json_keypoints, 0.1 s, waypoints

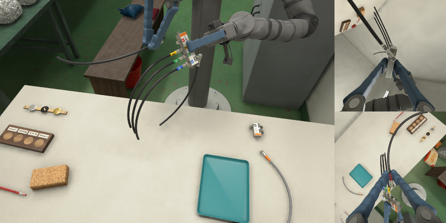R 715 -124 375, 30 -24 -92, -64 -77 0, 6. L 637 -35 309, 74 -65 15, 41 62 66, 16. Camera 1228 13 753, -61 -13 -78, -16 99 -4
{"right": {"points": [679.1, -95.2, 485.3, 723.0, -114.3, 374.6, 706.6, -134.2, 374.5]}, "left": {"points": [548.4, 43.1, 290.5, 644.9, -23.9, 320.9, 629.8, -46.6, 296.7]}}

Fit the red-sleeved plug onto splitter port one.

{"right": {"points": [647.3, -88.6, 478.4, 689.3, -108.4, 367.2, 675.3, -125.7, 367.2]}, "left": {"points": [545.2, 34.8, 290.8, 637.6, -38.2, 316.0, 629.2, -50.7, 302.5]}}
